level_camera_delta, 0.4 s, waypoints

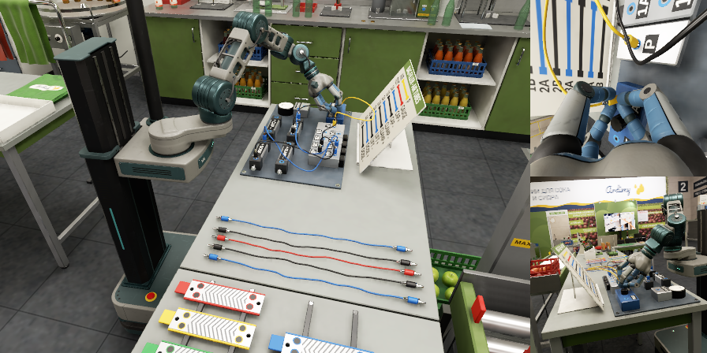R 283 658 1371, 58 74 -34, -38 61 69, 10, tips 0 -19 156, 9 0 151, 0 9 151, -18 0 156. Base. Camera 1584, 0 59 81, 100 1 0

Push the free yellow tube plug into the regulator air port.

R499503498500500500490t500515493i487500491m500487491r523498486 B500500500
